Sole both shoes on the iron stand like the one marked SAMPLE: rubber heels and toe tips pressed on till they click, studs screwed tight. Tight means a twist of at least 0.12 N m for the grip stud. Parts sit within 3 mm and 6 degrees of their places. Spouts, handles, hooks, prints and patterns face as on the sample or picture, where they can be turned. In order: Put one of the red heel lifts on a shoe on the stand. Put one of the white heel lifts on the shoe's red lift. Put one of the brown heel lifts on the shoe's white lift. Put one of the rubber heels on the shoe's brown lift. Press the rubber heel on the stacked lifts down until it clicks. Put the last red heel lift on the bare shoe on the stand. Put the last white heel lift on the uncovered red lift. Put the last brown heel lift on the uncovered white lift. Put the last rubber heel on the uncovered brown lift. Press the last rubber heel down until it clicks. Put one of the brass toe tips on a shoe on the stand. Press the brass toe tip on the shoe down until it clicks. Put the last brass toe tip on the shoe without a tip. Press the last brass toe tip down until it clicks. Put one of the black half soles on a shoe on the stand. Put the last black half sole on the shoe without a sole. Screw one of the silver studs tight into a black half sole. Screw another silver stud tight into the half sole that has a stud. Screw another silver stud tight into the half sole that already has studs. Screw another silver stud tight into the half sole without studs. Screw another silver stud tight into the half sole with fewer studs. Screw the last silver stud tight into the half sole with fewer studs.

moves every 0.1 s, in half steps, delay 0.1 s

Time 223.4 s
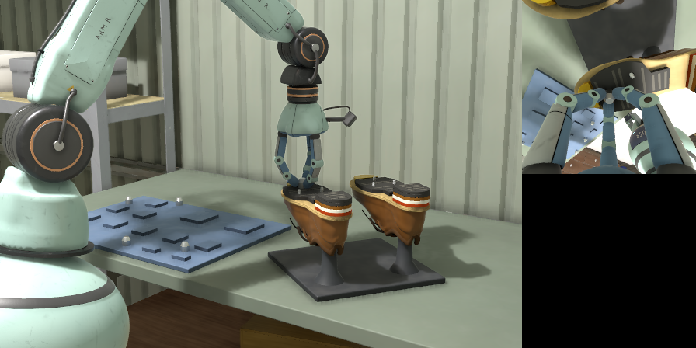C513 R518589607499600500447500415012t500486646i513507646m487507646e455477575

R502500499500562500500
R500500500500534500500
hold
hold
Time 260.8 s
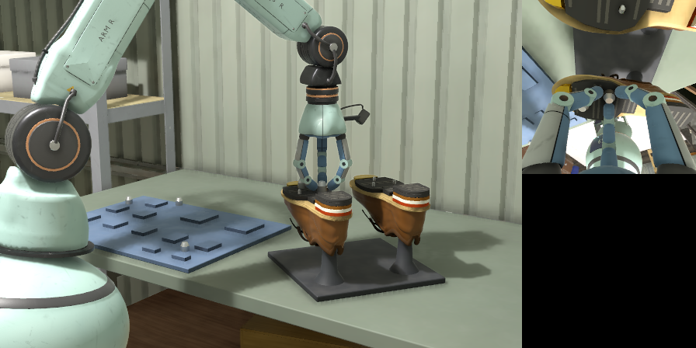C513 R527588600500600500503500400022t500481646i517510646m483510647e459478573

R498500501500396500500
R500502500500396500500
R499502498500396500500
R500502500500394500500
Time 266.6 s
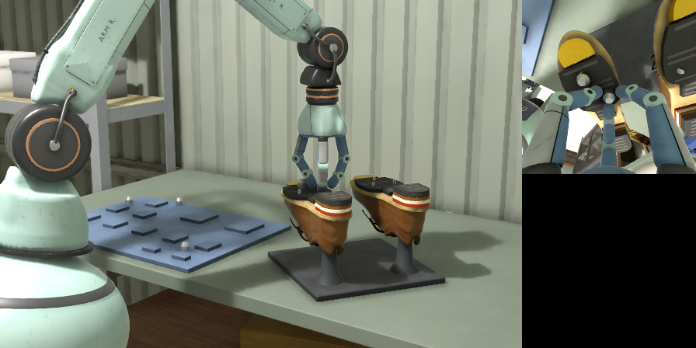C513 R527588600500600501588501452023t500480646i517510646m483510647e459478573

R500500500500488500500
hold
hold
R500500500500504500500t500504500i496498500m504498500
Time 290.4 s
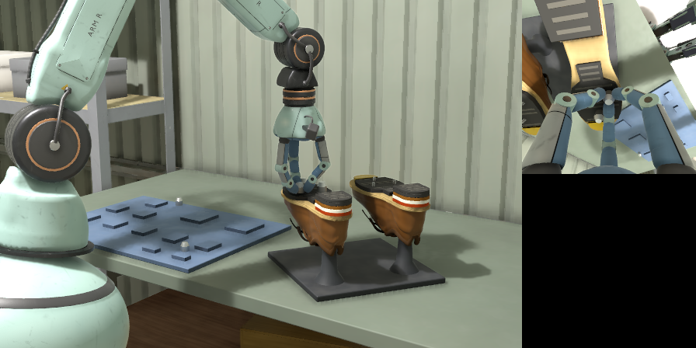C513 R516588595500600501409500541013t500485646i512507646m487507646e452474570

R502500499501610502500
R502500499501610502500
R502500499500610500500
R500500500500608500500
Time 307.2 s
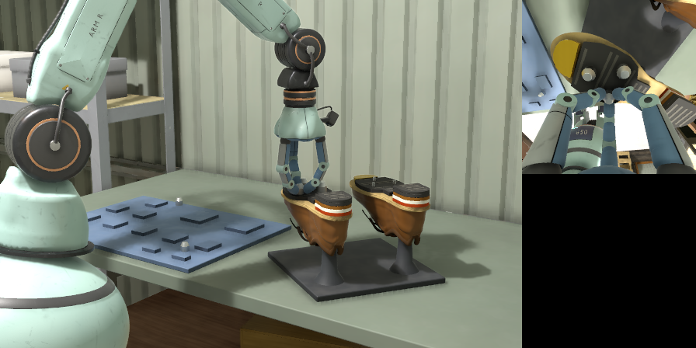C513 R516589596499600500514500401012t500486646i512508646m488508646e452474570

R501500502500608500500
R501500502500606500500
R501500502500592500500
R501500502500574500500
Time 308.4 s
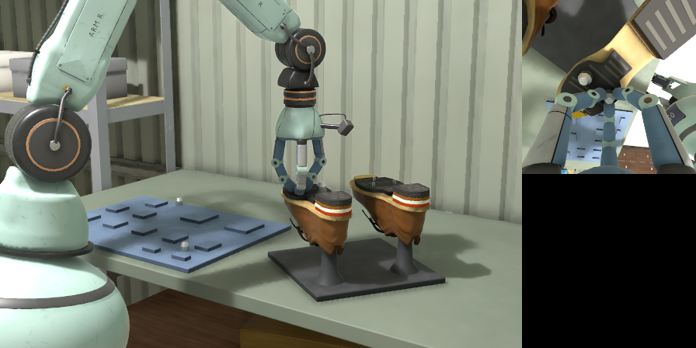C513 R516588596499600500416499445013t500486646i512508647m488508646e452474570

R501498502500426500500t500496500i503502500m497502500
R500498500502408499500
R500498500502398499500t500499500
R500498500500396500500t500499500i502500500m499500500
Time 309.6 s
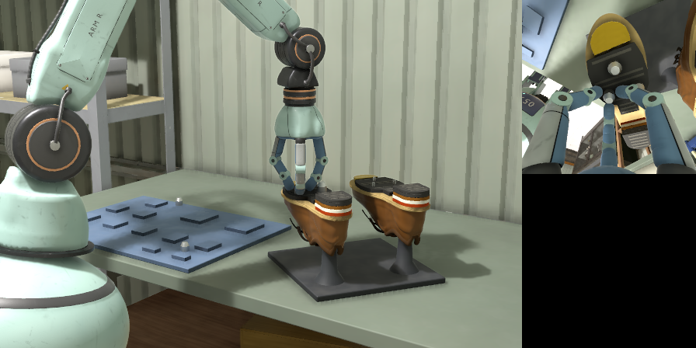C513 R516588596499600500590501457024t500480646i517510647m483510646e452474570

R499500498500414500500
R500502500500430500500
R500502500500460500500
hold
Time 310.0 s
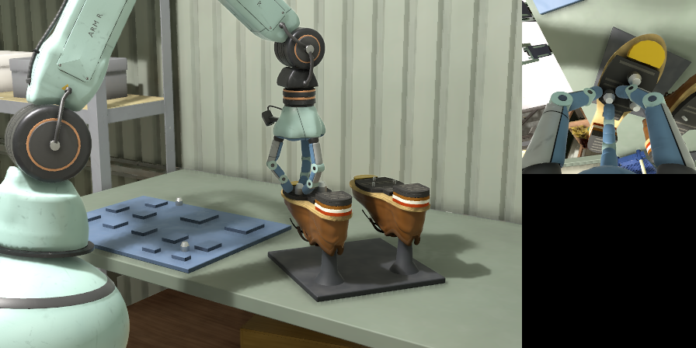C513 R516588596499600500598501522024t500480646i517510647m483510646e452474570

hold
R500500500
Rt500504500i495497499m504498500
R500500500500504500500
R500500500500508500500t500504500m504498500
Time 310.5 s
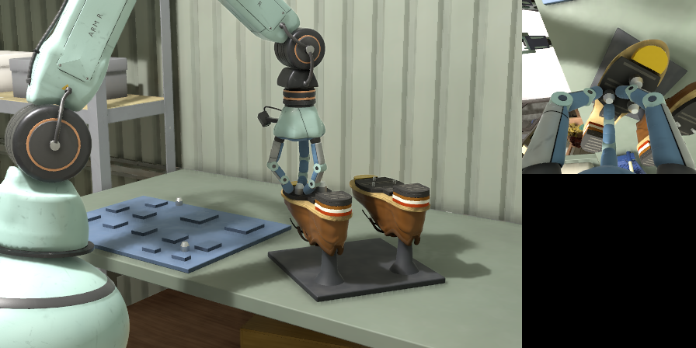C513 R516588596499600500596501527022t500481646i516510647m483510646e452474570

R500500500500510500500t500504500i496497500m504497500
R500500500500514500500t500502500i501500500m500499500
R500500500500528500500t500504498i494497497m506496497
R500502500500546500500t500508496i488494493m512493493
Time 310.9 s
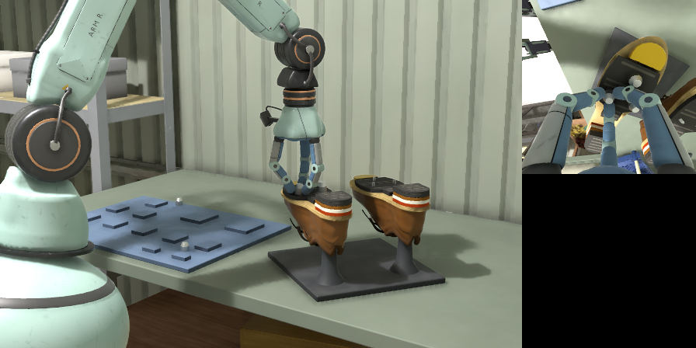C513 R516588596499600500598501519015t500485647i514508647m486508647e452474570

R500502500500570500500t500512494i483491490m517490490
R500500500500590500500t500511494
R500500500500600500500m515491491
R500500500500602500500i484493491
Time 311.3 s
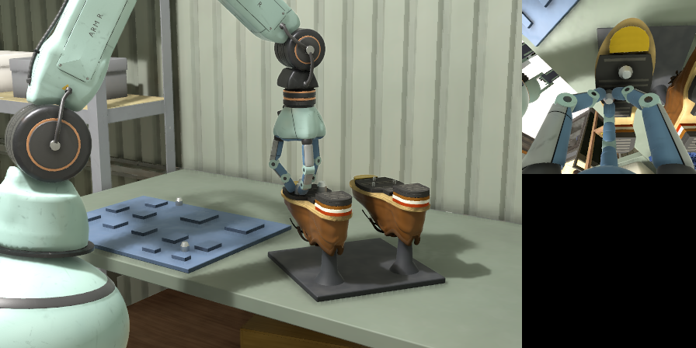C513 R516589596499600500595501469013t500486646i513506646m488508646e452474570

R500500500500602500500
R501500502500600500500
R501500502500600500500
R500500500500602500500
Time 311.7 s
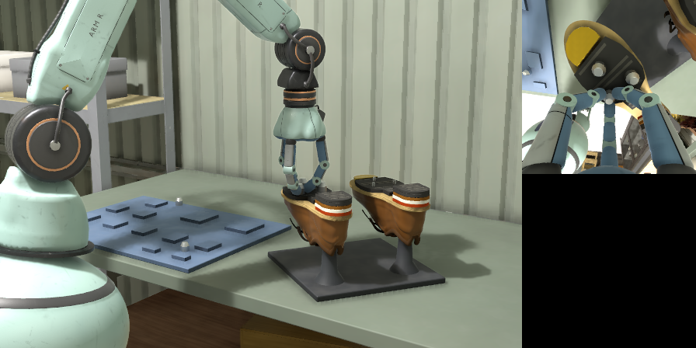C513 R516589596499600500546501411012t500486645i513506646m488508646e452474570

R500500500500602500500i483495491m514489490
R501500502500600500500
R502500499500590500500i480499491m511486491
R502500499500580500500
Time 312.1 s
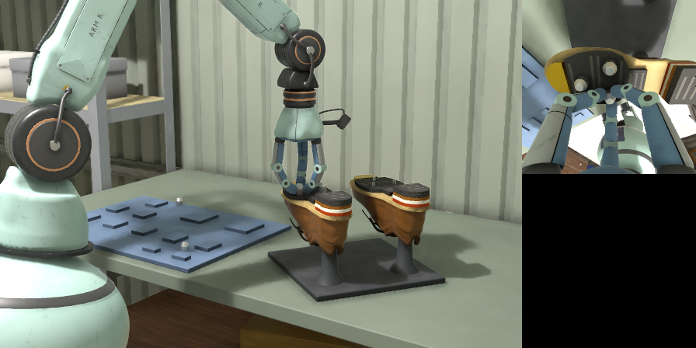C513 R516589596499600501471500404013t500487645i515503646m491511645e452474570

R502500499500568500500i479502491m508483492
R500500500500560500500
R498500501500552500500i480504492m507479492
R498500501500542500500i480506491m507478491
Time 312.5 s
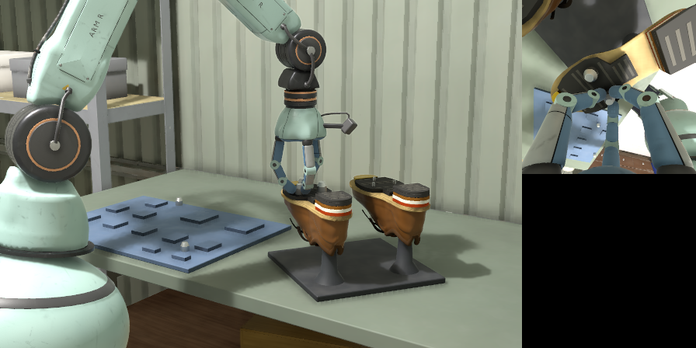C513 R516589596499600501427500432012t500487645i513501645m491513645e452474570

R498500501500524500500
hold
hold
Rt501507497i486502495m508485493
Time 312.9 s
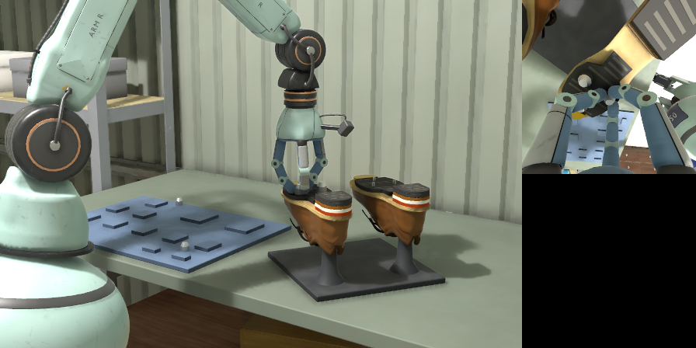C513 R516589596499600501415500448012t500487645i513500645m492513645e452474570

Rt500502499i495501499m502495498
Rt500499500i501501500m499500500
Rt500497500i502503500m496501500
Rt500497500
hold
R500498500t500499500
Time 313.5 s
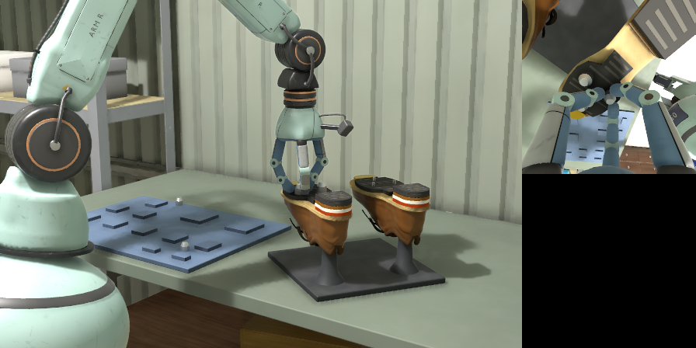C513 R516589596499600501415500448018t500484645i517501645m489515645e452474570

R498484501
R495468507t500501500
R489460518500496500500t500500501i501502500m499499500
R482460529500490500500t500498501i501504501m497497501
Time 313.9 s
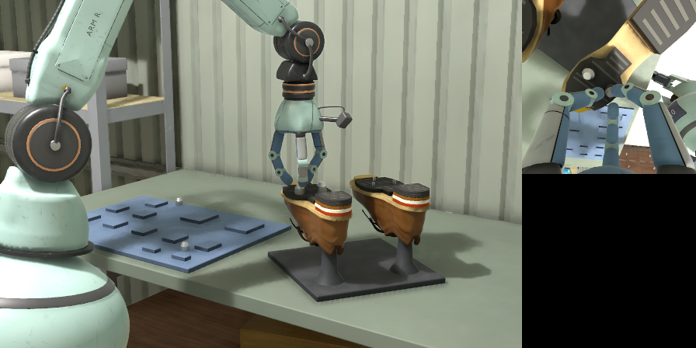C513 R515584597499600501415500447018t500484645i516503645m488515645e450473570

R472468544500482500500t500497501i501506501m496497501
R462476559500474500500i501505501m496497501
R454486573500462500500i501504501m497498501
R450494582500452500500
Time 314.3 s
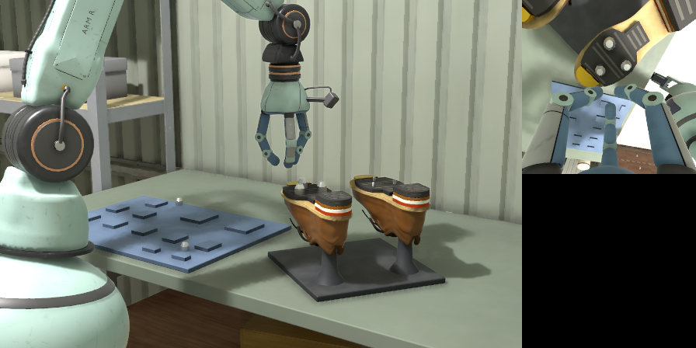C513 R509578608500600501425500434022t500481646i517508646m484511646e445471570

R446502587500444500500t500499500
R442506589501440502500
R443508590501434502500
R445512589501430502500
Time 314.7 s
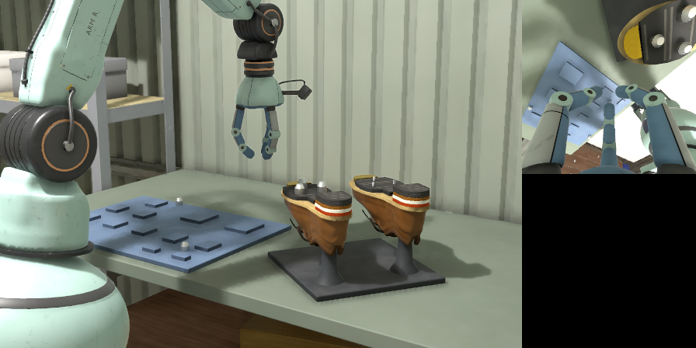C513 R497578627500600500460500408024t500480646i517510646m483510647e443472574

R442516589501426502500
R444516588502424499500
R444520588502422499500
R445522589501420502500
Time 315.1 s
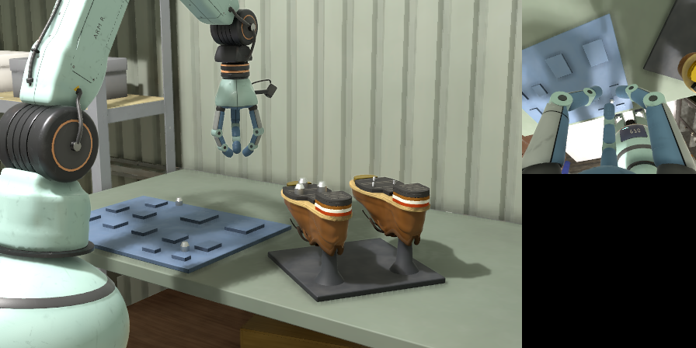C513 R484581647500600500517500401024t500480646i517510646m483510647e443475583

R445522589501420502500
R444522588503420501500
R444522588503420501500
R444522588500420500500
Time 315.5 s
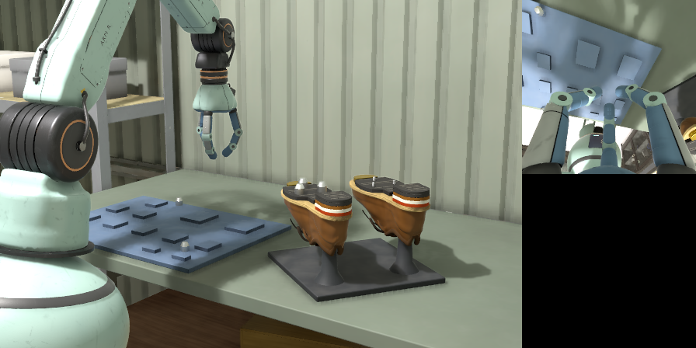C513 R472586666500600500571500429024t500480646i517510646m483510647e442481595

R444522588500424500500
R444522588503428501500
R447522584503434501500
R452524576500440500500
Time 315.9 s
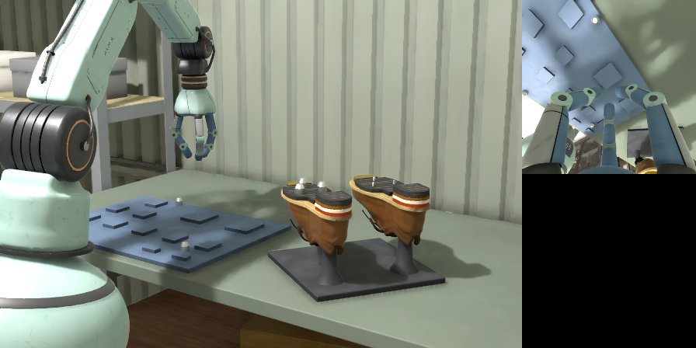C513 R460591686500600500598500479024t500480646i517510646m483510647e440491608

R457528569500448500500
R462534561503456501500
R467540551503462501500
R474546543500466500500
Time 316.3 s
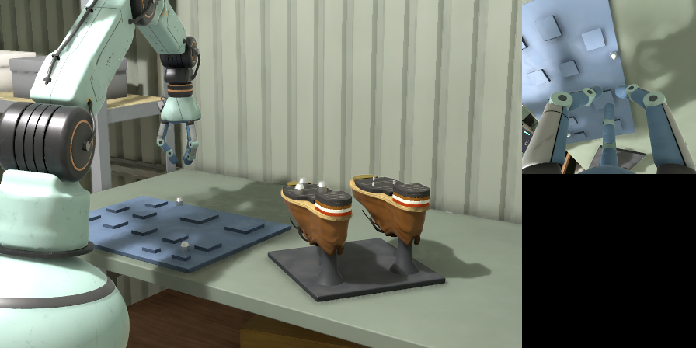C513 R450598700499600500599501517024t500480646i517510646m483510647e436503620

R478552534500470500500
R483558526503476501500
R491556517503484501500
R494552510500490500500
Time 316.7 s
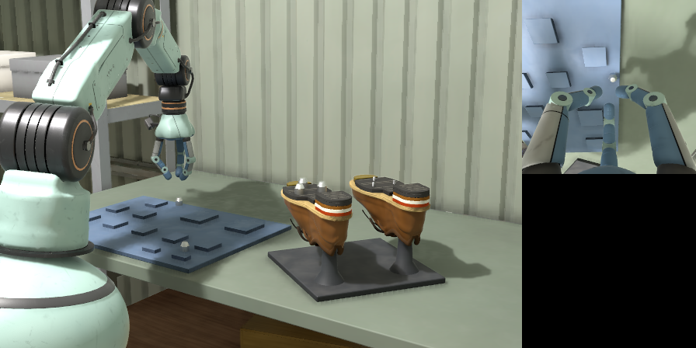C513 R446610707499600500593501537024t500480646i517510646m483510647e435513627

R496536505
R498520501502498499500
R500508500
R500502500
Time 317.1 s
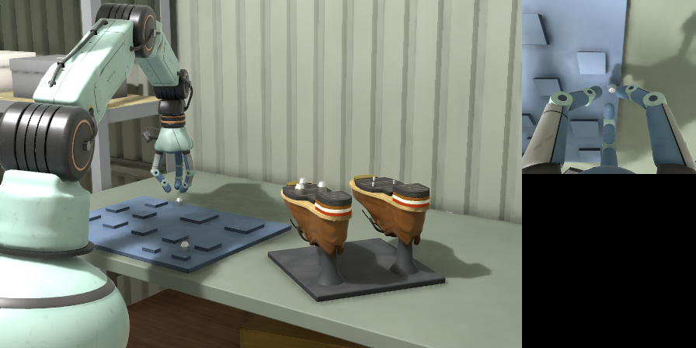C513 R446616708500600500591500541024t500480646i517510646m483510647e434518630

hold
hold
hold
R504510502500502500500
R506522503
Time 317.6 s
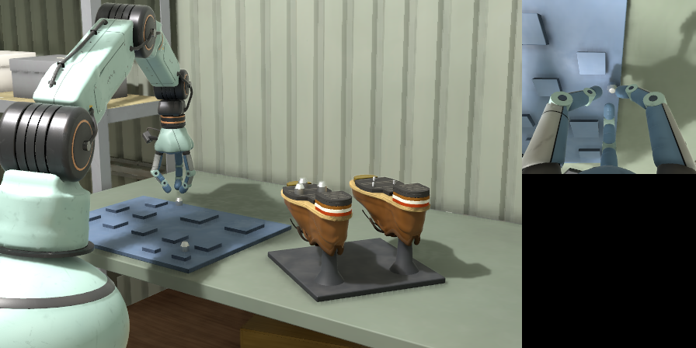C513 R446617708500600501591500540024t500480646i517510646m483510647e434518630

R506530503
R505530504500502500500
R502524503
R501516502
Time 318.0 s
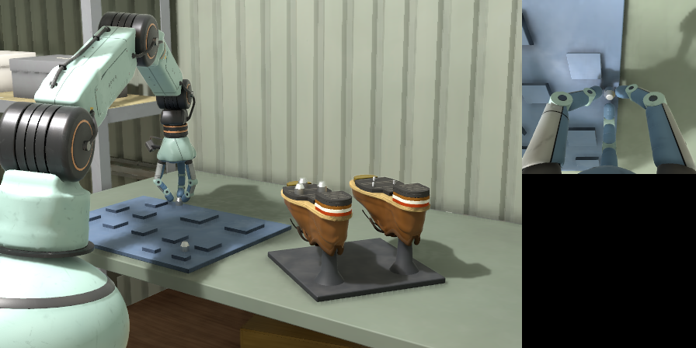C513 R447623709500600500592500539024t500480646i517510646m483510647e435523631

R500508500
R499504498
hold
R500500500
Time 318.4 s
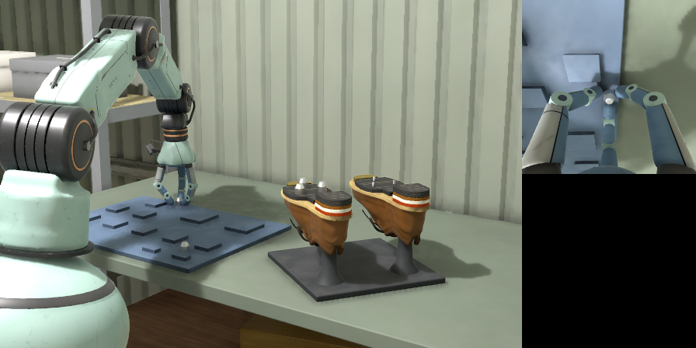C513 R447625709500600500592500539024t500480646i517510646m483510647e435524632

Rt500504500i496498500m504497500
hold
Rt500504500i496498500m505497500
Rt500504500i496498500m505497500
Rt500504500i499500500m501500499
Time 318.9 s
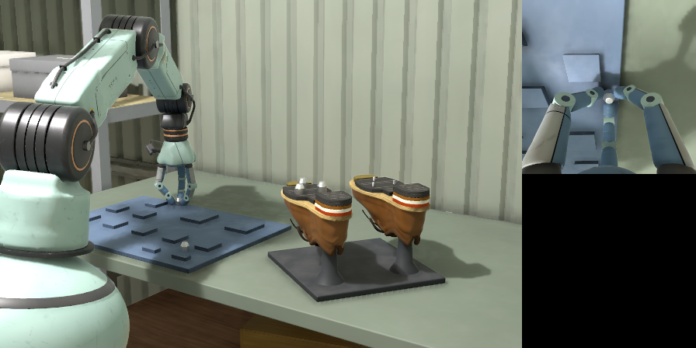C513 R447625709500600500592500539017t500483646i515508647m486508647e435524632

Rt500502499i497498498m504498498
Rt500504497i492496495m508495495
Rt500507496i488493493m512492493
R500498500i489494494
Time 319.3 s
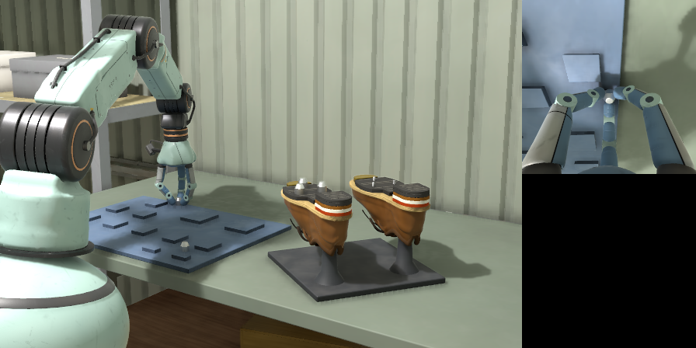C513 R447625709500600500592500539015t500485646i514508646m487508647e435524632

R500490500m511494494
R502478499i490495495
R505460497500498500500
R509446492500494500500
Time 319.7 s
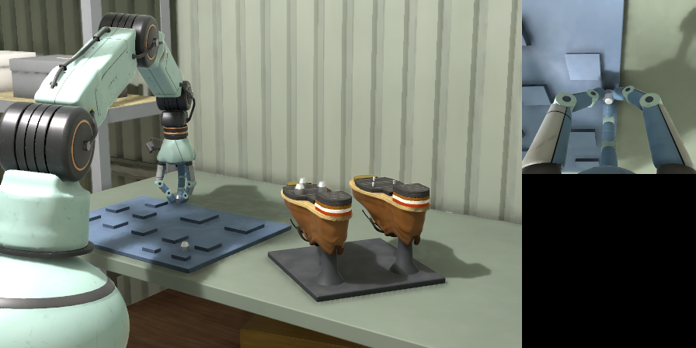C513 R447622709500600500592500539013t500485646i513507646m488507646e435523631

R517442486498486501500
R525440479498478501500
R534444471500472500500
R542448464500468500500
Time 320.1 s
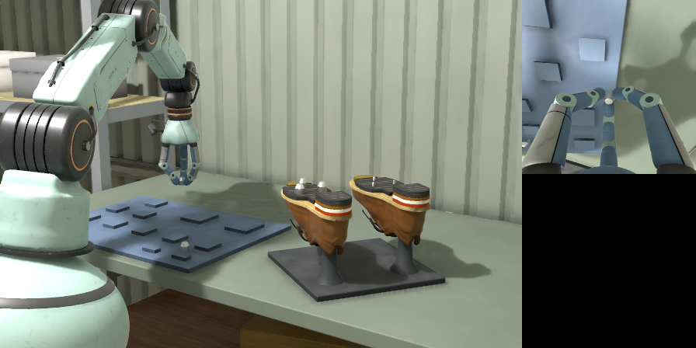C513 R450610706499600500587501548013t500485646i513507646m488507646e437514627

R550454459499462498500
R555462455497458499500
R564466447498450501500
R571468443500444500500i491494495m511495494
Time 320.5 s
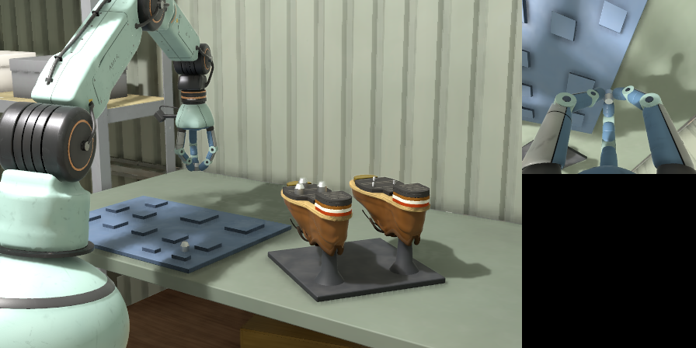C513 R461600697500600500571500571013t500485646i513507646m488507646e441504620

R575470438499438498500
R577470437497432499500
R579470436497426499500
R579470434499424498500
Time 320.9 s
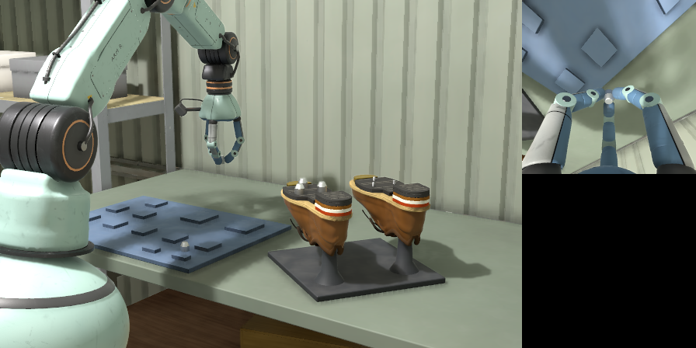C513 R477593684499600500531500595013t500485646i513507646m488507646e447496610

R579470434500422500500
R578470435498422501500
R579470436497422499500
R579472434499422498500
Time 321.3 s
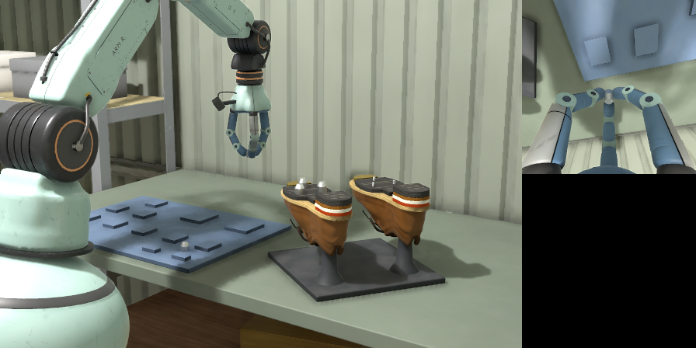C513 R494586669499600501473499596013t500485646i513507646m488507646e452490601

R578472435499424498500
R578474435499424498500
R580478435499426498500
R580480435497430499500t500508496i490496496m510494495
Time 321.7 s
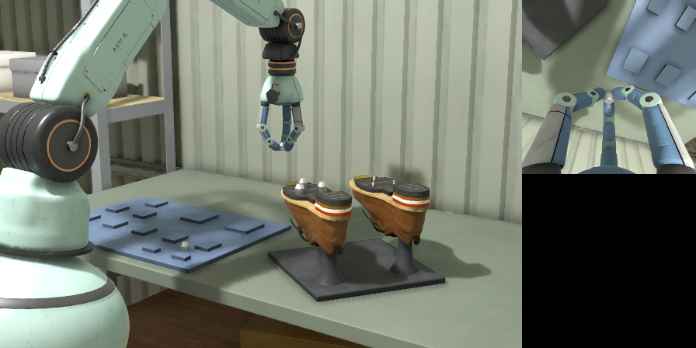C513 R512580654499600501424499565013t500485646i513507646m488507646e458488594

R583484432497432499500
R583490432500436500500
R581494433500440500500
R581496433499444498500
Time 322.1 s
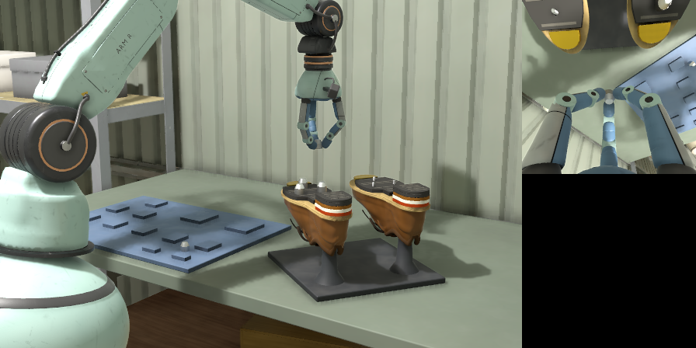C513 R530577640499600500402499520013t500485646i513508646m488507646e465489589

R579502434499452498500
R574508437499460498500
R561516449499472498500i491494495
R545520462500486500500
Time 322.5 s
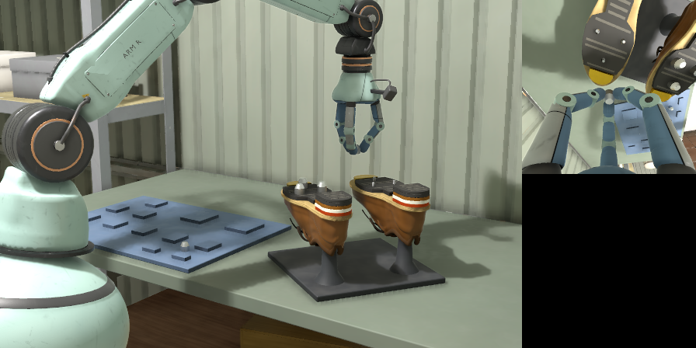C513 R547577625499600500402499483013t500485646i513508646m488507646e474494584

R526518481500494500500
R509514492
R502508499499500498500
hold
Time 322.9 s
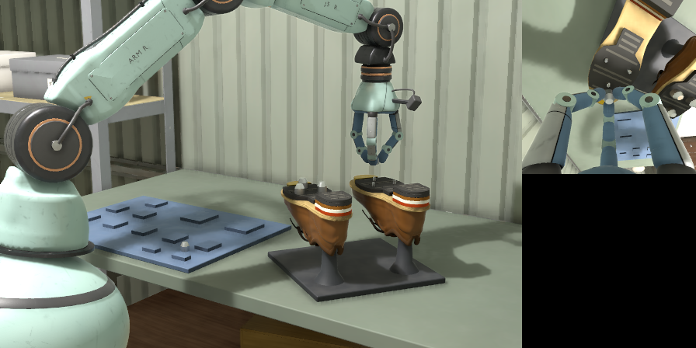C513 R554581620499600500403499475013t500485646i513507646m488507646e479498583

hold
hold
hold
R500512500
R500522500500498500500m511495495
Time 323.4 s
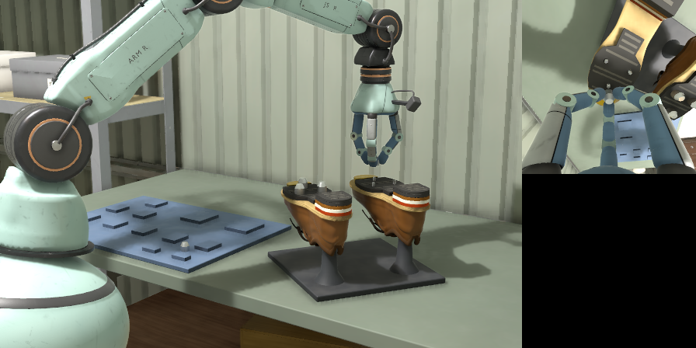C513 R554581620499600500403499476013t500485646i513507646m488507646e479498583

R500522500
R502516499500498500500
R500512500
R500508500
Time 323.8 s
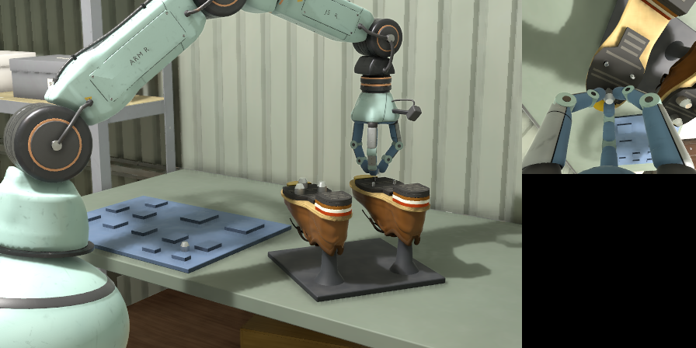C513 R554586620499600500403499474013t500485646i513507646m488507647e480499583

R500508500
R500508500
R500506500
R500506500
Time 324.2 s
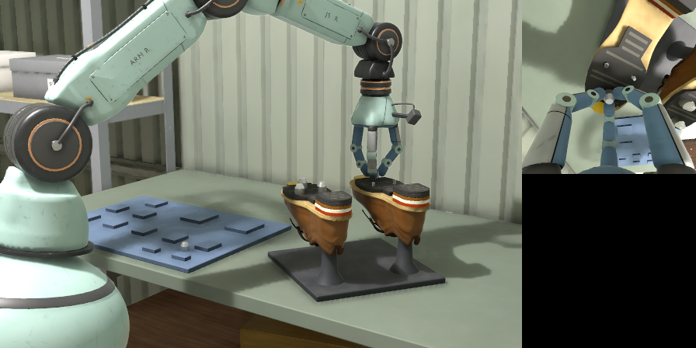C513 R554587620499600500403499474013t500486645i513507646m488507647e480500584

hold
hold
hold
hold
R499498498500530500500
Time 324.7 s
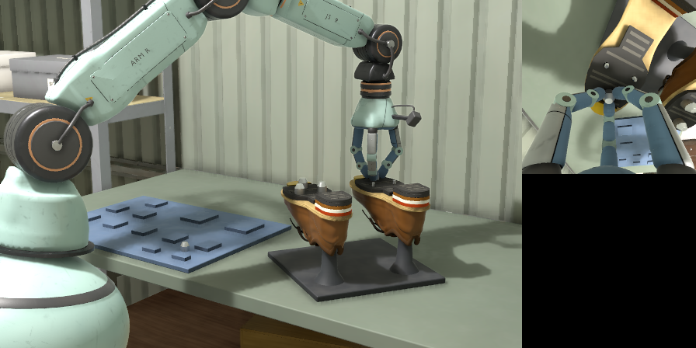C513 R554588620499600500403499474013t500485646i513507646m488507647e480500584

R499498498500562500500
R501498497500584500500
R501500497500602500500
R499500498499608498500
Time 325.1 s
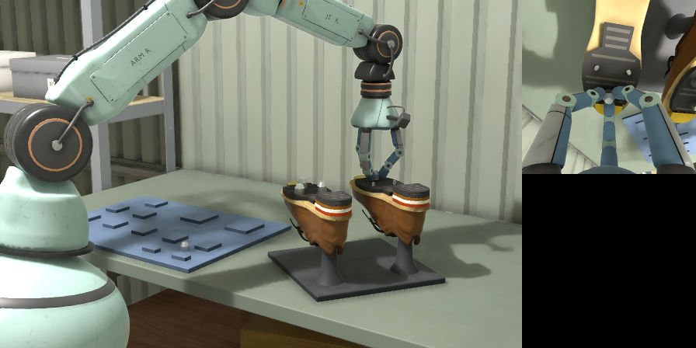C513 R554588620499600500401499514013t500485646i513506646m488507647e480500584

R499498498499610498500i490496495m510493494
R499498498500610500500
R498498497500612500500
R498498497500610500500
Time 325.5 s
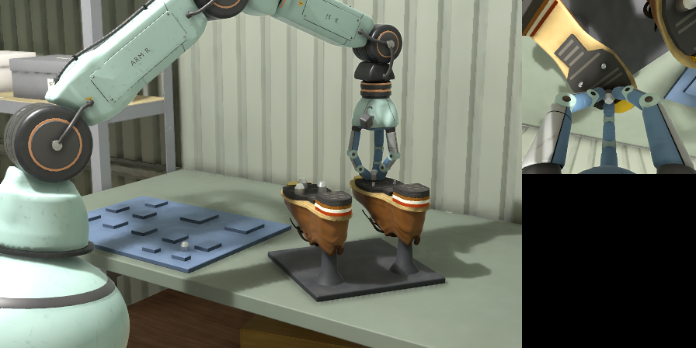C513 R554588620499600500443499582013t500485646i513507646m488507647e480500584

R499498498500608500500
R497498499500610500500
R497498499500610500500
R497498499500610500500
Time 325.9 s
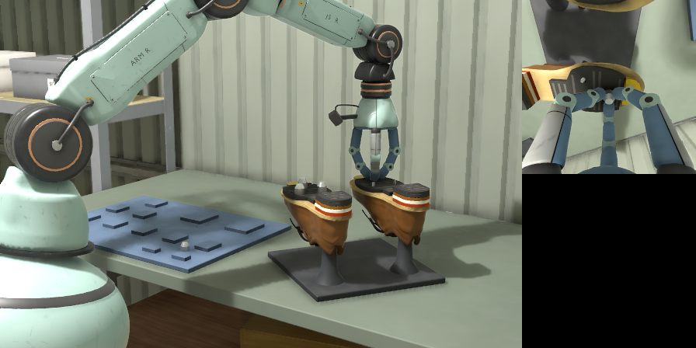C513 R554588620499600500522500598013t500485646i513507646m487507647e480500584

R497498499500608500500
R497498499500608500500
R497498499500610500500
R498498501502610499500
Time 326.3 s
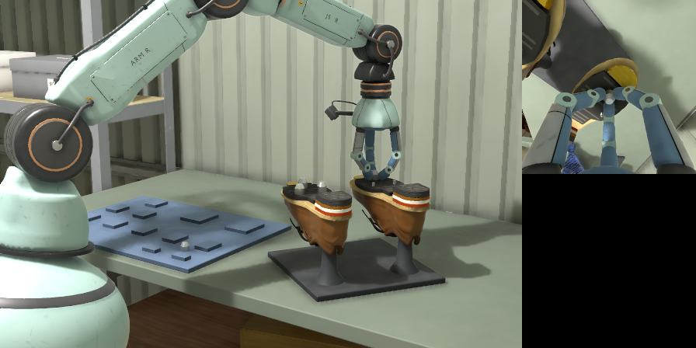C513 R554588620499600500587501550013t500486646i513507646m487507647e480500584

R498498501502610499500
R498498501500610500500
R498498501500610500500
R498498501502608499500
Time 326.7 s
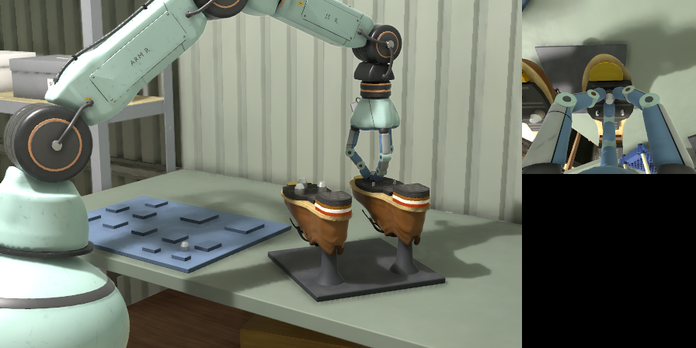C513 R554588620499600500595500468013t500486646i513507646m488507647e480500584

R500498500502608499500
R500498500500608500500
R500498500500610500500
R501498502502608499500
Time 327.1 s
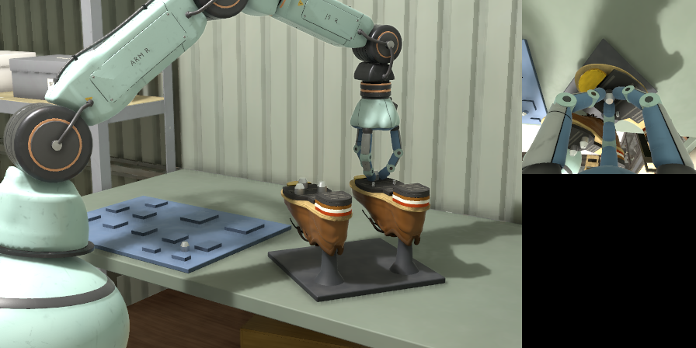C513 R554588620499600500541500409013t500486646i513507646m488507646e480500584

R500498500502608499500
R500498500500610500500t500506497i489496495m511493494
R502498499500606500500
R502498499500590500500
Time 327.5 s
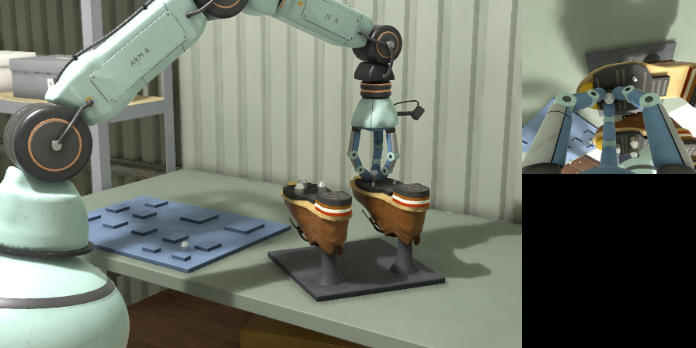C513 R554588620499600500460500408013t500485646i513507646m488507646e480500584

R500498500500574500500
R500498500500542500500
hold
R502498499499502498500
